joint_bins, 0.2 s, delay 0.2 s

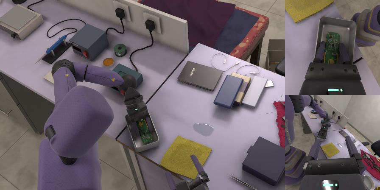R joints 57 31 -9 105 -55 84 -61, 346 -64 281, -17 98 -7, 89 19 42, 68. L joints 111 104 -125 117 -54 57 -87, 259 242 21, 12 -70 -70, -98 -18 0, 38. Torso joints 222. Camera 299 -499 1142, -2 63 -78, 98 -14 -13

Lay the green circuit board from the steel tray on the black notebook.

128 128 128 128 128 128 128 255 133 126 149 118 134 142 146 126 128
